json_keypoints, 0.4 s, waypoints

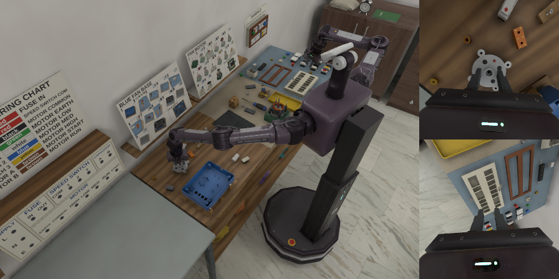R 517 -475 238, 30 -17 -94, 95 1 30, 24. L 534 571 55, 15 -9 -98, -52 -86 0, 35. Base. Camera -436 1002 1440, 54 -37 -76, -61 -79 -6
{"right": {"points": [481.0, -454.9, 350.9, 495.6, -474.9, 231.4, 537.6, -474.5, 244.6]}, "left": {"points": [516.1, 582.1, 172.8, 519.7, 547.5, 54.6, 548.4, 595.0, 54.6]}, "base": [0.0, 0.0, 0.000]}

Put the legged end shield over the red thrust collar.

{"right": {"points": [480.7, -454.9, 350.8, 495.4, -474.9, 231.4, 537.4, -474.6, 244.6]}, "left": {"points": [516.1, 581.8, 160.3, 520.1, 547.4, 42.1, 548.9, 594.8, 42.3]}, "base": [0.1, -0.1, 0.000]}
